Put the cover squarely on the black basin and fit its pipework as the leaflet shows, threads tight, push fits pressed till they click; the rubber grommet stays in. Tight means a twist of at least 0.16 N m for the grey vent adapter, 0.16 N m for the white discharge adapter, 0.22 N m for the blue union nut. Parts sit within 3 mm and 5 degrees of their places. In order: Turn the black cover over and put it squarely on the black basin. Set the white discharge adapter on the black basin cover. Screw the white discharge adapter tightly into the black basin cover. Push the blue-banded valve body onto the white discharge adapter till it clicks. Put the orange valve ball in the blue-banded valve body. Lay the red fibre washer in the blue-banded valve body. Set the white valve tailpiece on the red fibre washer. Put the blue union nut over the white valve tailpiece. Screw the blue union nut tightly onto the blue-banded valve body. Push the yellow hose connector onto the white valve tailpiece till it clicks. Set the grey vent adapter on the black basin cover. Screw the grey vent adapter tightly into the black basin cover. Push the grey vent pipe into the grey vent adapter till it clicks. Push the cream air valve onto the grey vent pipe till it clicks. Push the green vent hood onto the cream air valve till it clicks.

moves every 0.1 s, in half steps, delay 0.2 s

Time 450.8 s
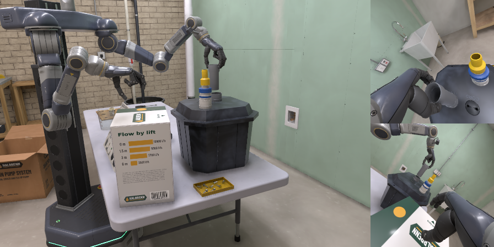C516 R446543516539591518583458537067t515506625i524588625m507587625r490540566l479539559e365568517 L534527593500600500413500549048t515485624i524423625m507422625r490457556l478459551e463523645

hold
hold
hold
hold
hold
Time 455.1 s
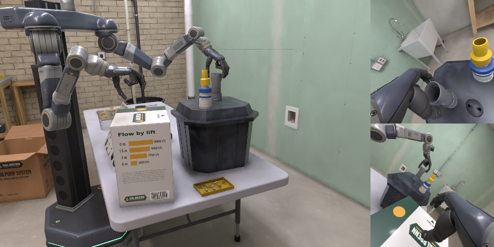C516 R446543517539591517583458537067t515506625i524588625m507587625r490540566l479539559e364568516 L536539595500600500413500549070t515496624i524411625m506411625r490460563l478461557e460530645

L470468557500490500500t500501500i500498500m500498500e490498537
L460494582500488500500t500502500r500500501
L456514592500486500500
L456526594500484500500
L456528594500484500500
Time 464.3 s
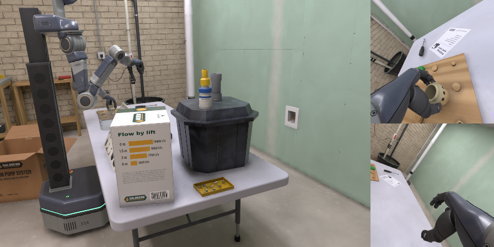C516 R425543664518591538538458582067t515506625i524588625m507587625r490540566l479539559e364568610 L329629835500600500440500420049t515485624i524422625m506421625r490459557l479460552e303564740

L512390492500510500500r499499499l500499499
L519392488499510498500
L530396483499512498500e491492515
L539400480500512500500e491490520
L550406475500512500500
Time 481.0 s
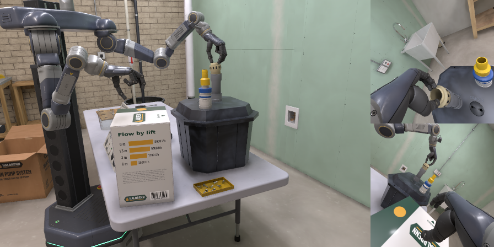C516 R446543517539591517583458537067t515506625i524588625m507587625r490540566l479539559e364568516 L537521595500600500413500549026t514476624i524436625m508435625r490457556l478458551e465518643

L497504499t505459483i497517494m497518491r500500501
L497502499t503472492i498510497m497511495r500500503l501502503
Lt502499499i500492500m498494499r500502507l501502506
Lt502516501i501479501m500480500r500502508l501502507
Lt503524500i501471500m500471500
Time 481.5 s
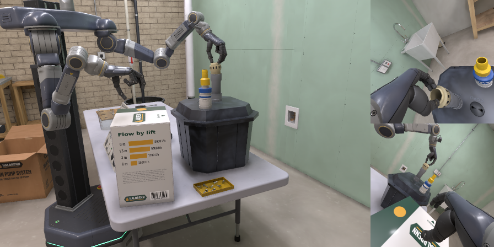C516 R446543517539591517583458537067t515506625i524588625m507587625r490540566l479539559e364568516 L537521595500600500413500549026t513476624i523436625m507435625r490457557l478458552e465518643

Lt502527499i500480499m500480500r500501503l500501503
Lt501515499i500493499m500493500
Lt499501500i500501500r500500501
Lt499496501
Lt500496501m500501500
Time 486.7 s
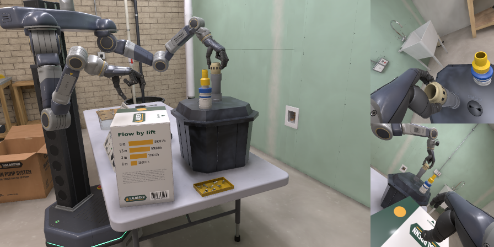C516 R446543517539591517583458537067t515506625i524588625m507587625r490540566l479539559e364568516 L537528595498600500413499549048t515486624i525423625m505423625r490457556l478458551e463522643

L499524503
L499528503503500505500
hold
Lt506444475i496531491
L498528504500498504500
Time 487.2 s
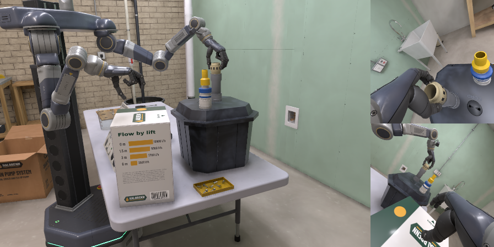C516 R445543517539591517583458537067t515506625i524588625m507587625r490540566l479539559e364568516 L537528594498600501413498550048t515486624i525423625m505424625r490457556l478458551e463521642

hold
hold
L499528506
L500528507
L499528510
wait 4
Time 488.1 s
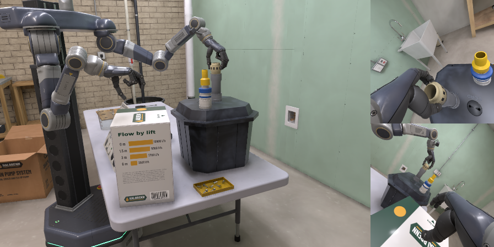C516 R446543517539591517583458537067t515506625i524588625m507587625r490540566l479539559e364568516 L537528594498600500413498549048t515486624i524423625m505424625r490457556l478458551e463521642

L500524507501500502500
L498520508
L498514508500498500500
L497510507
L497506507499498498500
L499502506501500497500
L498498504
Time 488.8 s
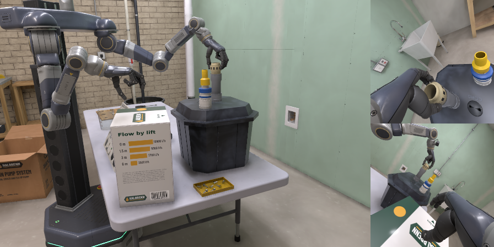C516 R446543517539591517583458537067t515506625i524588625m507587625r490540566l479539559e364568516 L537528594499600500413499549048t515486624i525423625m505423625r490457556l478458551e463522642

L498496504
L498494504
L498494504
hold
L497494502
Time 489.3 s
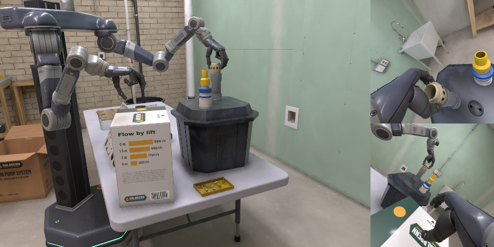C516 R446543517538591517583458537067t515506625i524588625m507587625r490540566l479539559e364568516 L537528595500600500413499549048t515486624i525423625m505423625r490457556l478458551e463522643

hold
hold
L497490499
L497482499
L496474498
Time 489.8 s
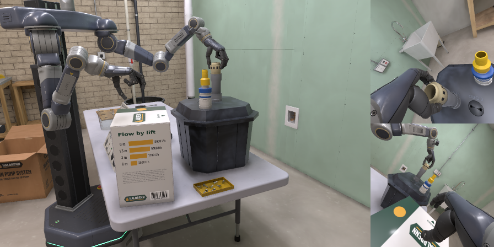C516 R446543517538591517583458537067t515506625i524588625m507587625r490540566l479539559e364568516 L537528595500600500413500549048t515486624i525423625m505423625r490457556l478458551e463522643

L494470499499500498500
L497476499e507480503
L500478500
L497484499
hold
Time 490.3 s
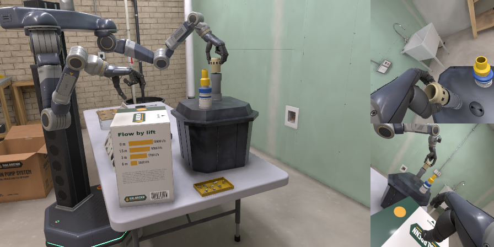C516 R446543517539591517583458537067t515506625i524588625m507587625r490540566l479539559e364568516 L537521595501600500413500549048t515486624i524423625m505423625r490457556l478458551e464519643

L497498499
hold
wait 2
L498506501
L498516501
L497520499
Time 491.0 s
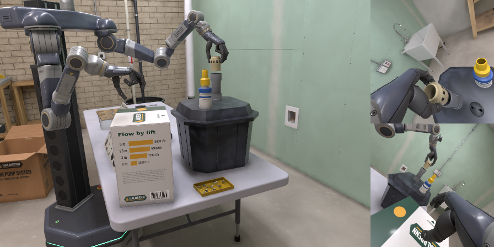C516 R446543517539591517583458537067t515506625i524588625m507587625r490540566l479539559e364568516 L537520595500600500413500549048t515486624i524423625m505423625r490457556l478458551e465517643

L497520499
L497518499
L497516499
L497512499
L498512501
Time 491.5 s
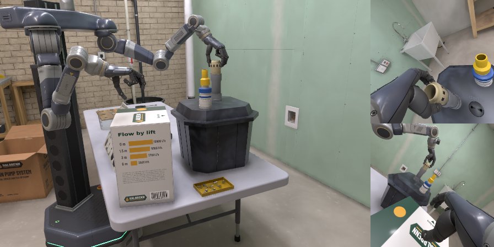C516 R446543517539591517583458537067t515506625i524588625m507587625r490540566l479539559e364568516 L537526595500600500413500549048t515486624i524423625m505423625r490457556l478458551e463521643

L500516500
L500518500
hold
L498510501
hold
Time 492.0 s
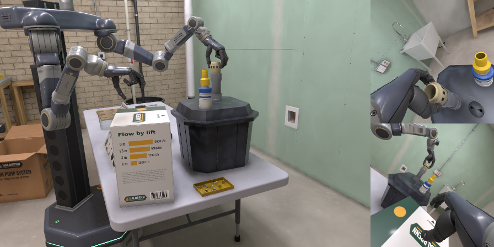C516 R446543517539591517583458537067t515506625i524588625m507587625r490540566l479539559e364568516 L537528595501600500413501549048t515486624i524423625m505423625r490457556l478458551e463522643

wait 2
L499508503502500503500
L500510504
L502512506
L502514506
L502518506500498504500
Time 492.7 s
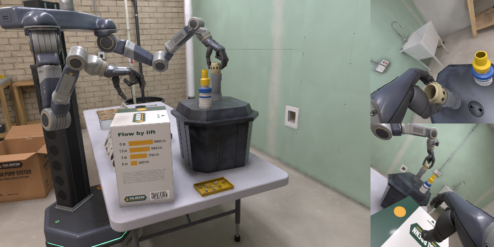C516 R446543517539591517583458537067t515506625i524588625m507587625r490540566l479539559e364568516 L537528595500600500413500549048t515486624i524423625m505424625r490457556l478458551e463522643

L502520506
L500522504502500503500
L500524504
L500526504502500503500
L502528506
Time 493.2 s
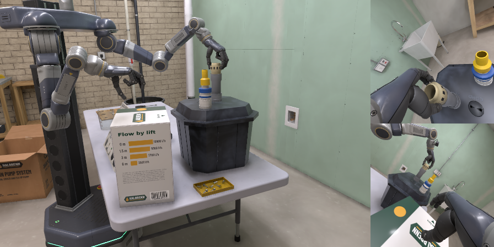C516 R446543517539591517583458537067t515506625i524588625m507587625r490540566l479539559e364568516 L537528595499600500413499549048t515486624i524423625m505424625r490457556l478458551e463522643

L502530506503500505500
L500532504
L499532506
hold
hold
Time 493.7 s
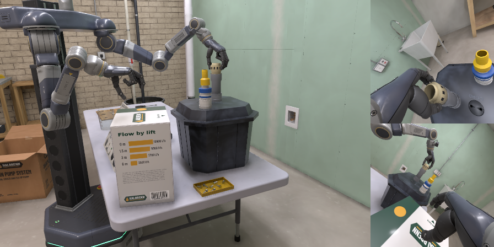C516 R445543517539591517583458537067t515506625i524588625m507587625r490540566l479539559e364568516 L537529595499600500413499549048t515486624i524423625m505424625r490457556l478458551e463522643

L500534504
L499536503
L499538503
L499538503
L499540503503500508500
L498542501
L498544501
L498546501
L499548503
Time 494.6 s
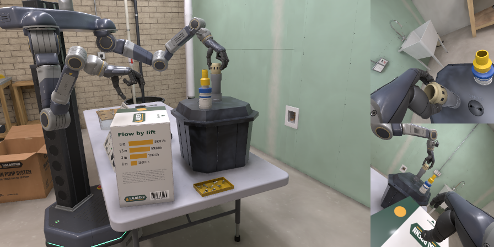C516 R445543517539591517582457537067t515506625i524588625m507587625r490540566l479539559e364568516 L537529595498600500413498549048t515487624i524424625m505424625r490457556l478458551e463522642

L498550504504500507500
L499540506
L499542506
hold
L499542506503498508500
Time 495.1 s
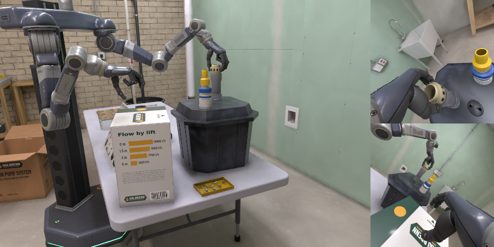C516 R445543517539591517582457537067t515506625i524588625m507587625r490540566l479539559e364568516 L537531595498600501413498549048t515487624i524424625m505425624r490457556l478458551e463523642

hold
hold
L499532506502500503500
L498522504501500502500t504454485i497523494m501522493
L497512502499500498500t501483498i499508499m500508498
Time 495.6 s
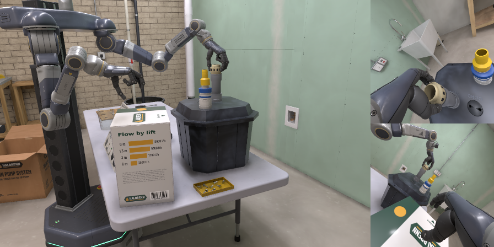C516 R445543517539591517582457537067t515506625i524588625m507587625r490540566l479539559e364568516 L537531595498600501413498549048t515487624i524424625m505425624r490457556l478458551e463523642

L497504502499500498500t500501500i500499500m499500500
L497502502501500497500t500502500i500498500m499498500
Lt500502500i500497500m500497500
L496500500500500500500t500503499i500496500m500496500
L497498499t500509499i500488500m501488500r500501502l500501504
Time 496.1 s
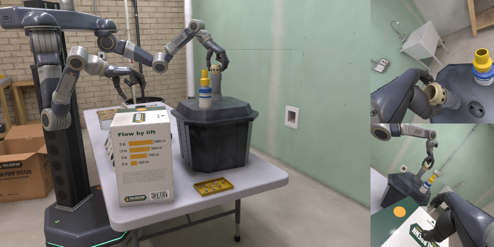C516 R446543517538591517583458537067t515506625i524588625m507587625r490540566l479539559e364568516 L537531595500600500413500549053t515491624i524422625m504422625r490457556l478458551e462524643

Lt500507500m501490500r500502506l500501503
Lt500502500i500495500m501494500r500500505l501502505
L497490499r500501503l500500503
L498466501t500498500r500500502l500500503
L495444508500498500500r500500502l500500503
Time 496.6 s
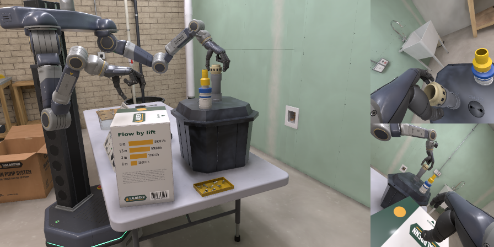C516 R446543517539591517583458537067t515506625i524588625m507587625r490540566l479539559e364568516 L537531595500600500413500549071t515497624i524411625m506411625r490459561l478460555e462524643

L487436525500496500500r500500502l501500502
L481448548500492500500t500499500r500500502e502476529
L475484573500486500500m501500500r500500502l501500501
L470518590500484500500t500501500i500498500m501498500r500500502
L466530595500484500500r500501501l500501501
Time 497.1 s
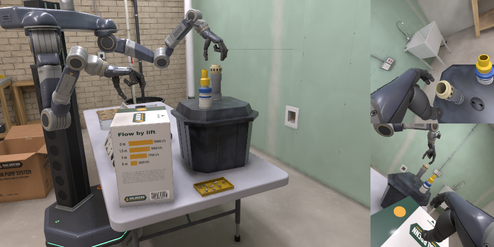C516 R446543517539591517583458537067t515506625i524588625m507587625r490540566l479539559e364568516 L535517602500600500411500545069t515495624i524411625m506411625r490459564l479460558e464517646

L465530594500484500500
L466528592501484502500
L466528592501482502500
L466528592500482500500
L466530592500482500500
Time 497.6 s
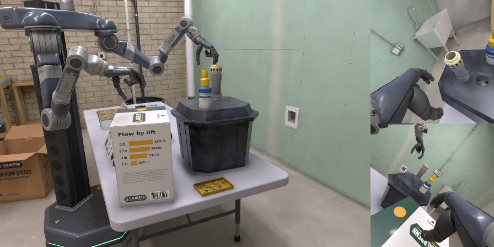C516 R446543517539591517583458537067t515506625i524588625m507587625r490540566l479539559e364568516 L526525629500600500405500530072t515496624i524409625m507410625r490460566l479461560e454529659

L466530592501482502500e453528534
L466528592501482502500
L466528592500482500500
L466528592500482500500
L466528592500480500500
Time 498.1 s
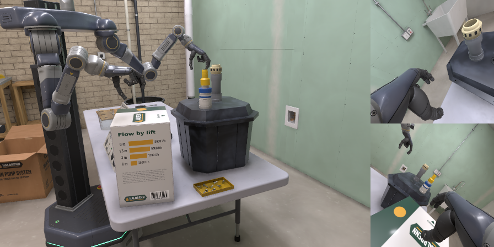C516 R446543517539591517583458537067t515506625i524588625m507587625r490540566l479539559e364568516 L517534655500600500401500513072t515496624i524409625m507410625r490460566l479461560e441538668

L466528592500480500500
L467534590501480502500
L468542587503480501500
L471552580502478499500e456526502
L474564571500478500500
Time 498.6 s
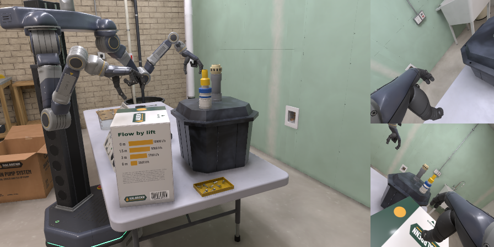C516 R446543517539591517583458537067t515506625i524588625m507587625r490540566l479539559e364568516 L508543680500600500400500494072t515496624i524409625m507410625r490460566l479461560e429545672

L478576559500478500500
L482586547502480499500
L486594530502482499500
L490596518500482500500
L495590508500484500500
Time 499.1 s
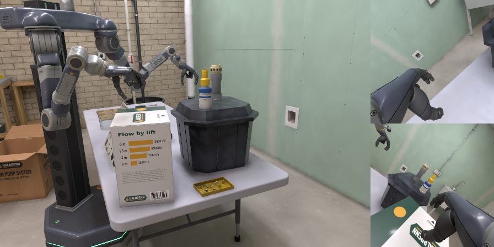C516 R446543517538591517583458537067t515506625i524588625m507587625r490540566l479539559e364568516 L502564698500600500404500474072t515496624i524409625m507410625r490460566l479461560e418553669

L498576501503488501500
L498552497503492501500e484512482
L498530497
L497512499
hold
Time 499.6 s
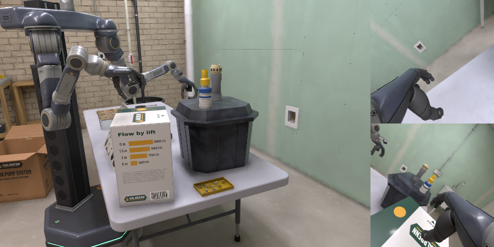C516 R446543517538591517583458537067t515506625i524588625m507587625r490540566l479539559e364568516 L502585699500600500407500463072t515496624i524409625m507410625r490460566l479461560e412560660

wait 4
L499496498
hold
hold
hold
B499503502
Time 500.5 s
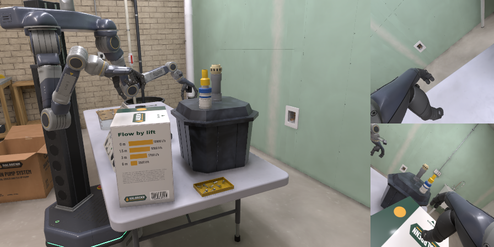C516 R446543517539591517583458537067t515506625i524588625m507587625r490540566l479539559e364568516 L502586699500600500407500463072t515496624i524409625m507410625r490460566l479461560e411560659

B496508507
B493516514
L498500504499498498500 B490524521
L497502507 B486531527
B483537533
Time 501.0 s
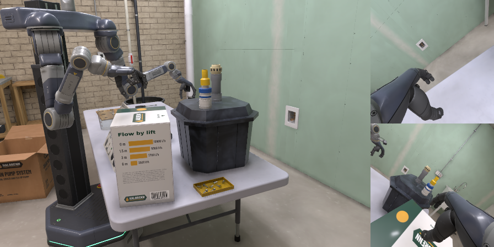C516 R447543524538591519581458540067t515506625i524588625m507587625r490540566l479539559e365568520 L498585708500600501408500460072t515496624i524409625m507410625r490460566l479461560e409560664

B480543538
L498500501 B477548542
B475552546
B473555550
B472558552
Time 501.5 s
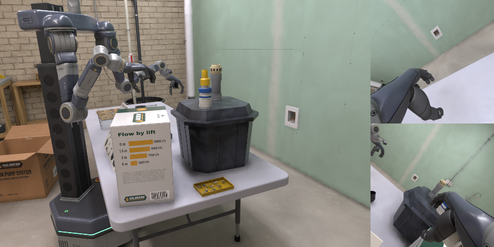C516 R452543564535591524575458551067t515506625i524588625m507587625r490540566l479539559e371568545 L475586752500600500415500447072t515496624i524409625m507410625r490460566l479461560e395561694

B471561554
B470562555
B470562556
B470561555
B471559553
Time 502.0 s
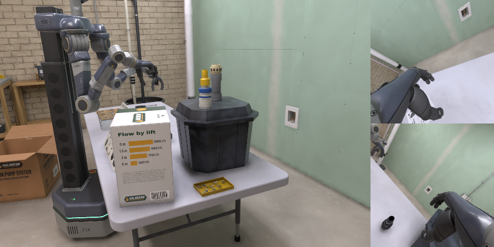C516 R448543620529591530563458565067t515506625i524588625m507587625r490540566l479539559e373568584 L432586810500600500428500430072t515496624i524409625m507410625r490460566l479461560e366561735

B473557551
B475554548
B476550544
B479544540
B482539535
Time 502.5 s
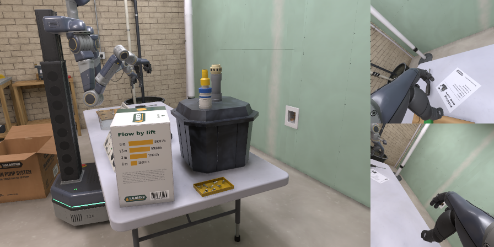C516 R434543672523591535549458577067t515506625i524588625m507587625r490540566l479539559e367568623 L381586855500600500444500417072t515496624i524409625m507410625r490460566l479461560e330561769

B485533529
B488527523
B491519517
B495512511
hold
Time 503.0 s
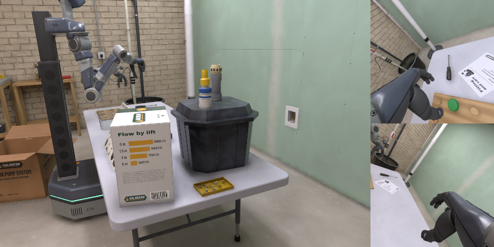C516 R420543701519591538539458582067t515506625i524588625m507587625r490540566l479539559e359568646 L346586876500600500453500411072t515496624i524409625m507410625r490460566l479461560e304561786

hold
hold
hold
hold
hold
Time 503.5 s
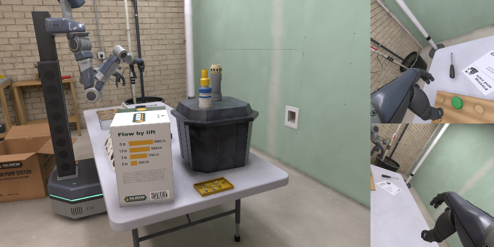C516 R420543703518591538539458582067t515506625i524588625m507587625r490540566l479539559e358568649 L343586877500600500455500411072t515496624i524409625m507410625r490460566l479461560e300561788

hold
hold
L499524498
L497552499
L497574499
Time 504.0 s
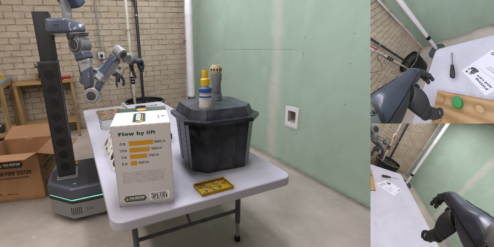C516 R419543704518591538538458582067t515506625i524588625m507587625r490540566l479539559e358568649 L343586878500600501455501411072t515496624i524409625m507410625r490460566l479461560e300561789

L498586501
L499594498
L497592499
L497586499
L499578498
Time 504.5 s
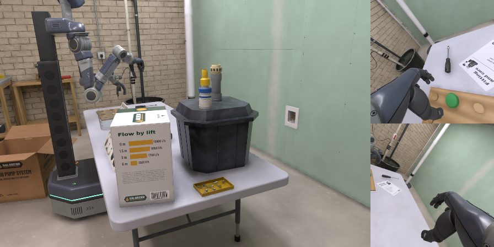C516 R419543704518591538538458582067t515506625i524588625m507587625r490540566l479539559e358568649 L343609878500600500455500411072t515496624i524409625m507410625r490460566l479461560e301563784

L499572498
L499566498
L499548498
L499530498e496496509
L497512499
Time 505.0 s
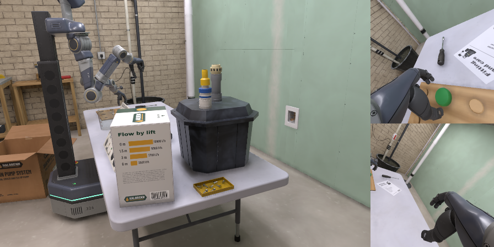C516 R419543704518591538538458582067t515506625i524588625m507587625r490540566l479539559e358568649 L343630878500600500455500411072t515496624i524409625m507410625r490460566l479461560e303563784

hold
hold
L501498497
hold
hold
hold
